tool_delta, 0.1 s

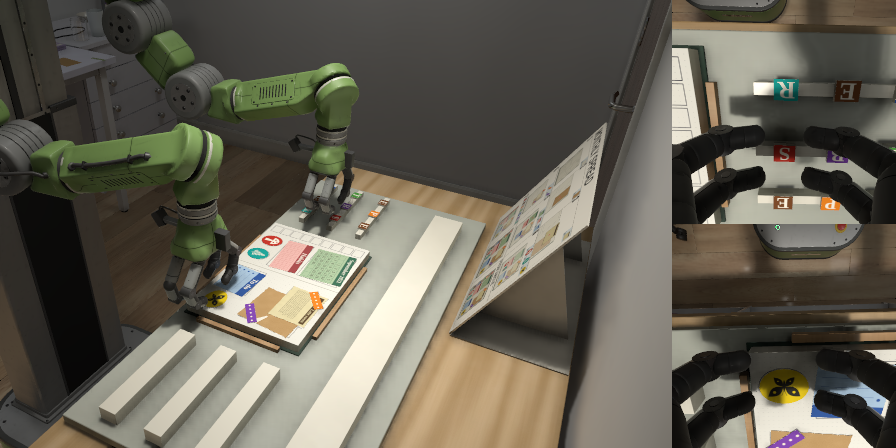R -190 615 750, 0 100 0, 43 0 90, 48, tips 19 -32 131, 18 32 131, -18 32 130, -18 -32 130. L 11 603 1027, 0 100 0, 43 0 90, 28, tips 19 21 131, 18 -22 131, -18 -22 130, -18 22 131. Base. Camera 657, 2 53 85, 100 -5 0

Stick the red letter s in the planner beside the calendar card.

R499517502494500500499t500500500i500500500m500500500r500499500 L500500500t500500500i500500500m500499500r500500500 B500500500
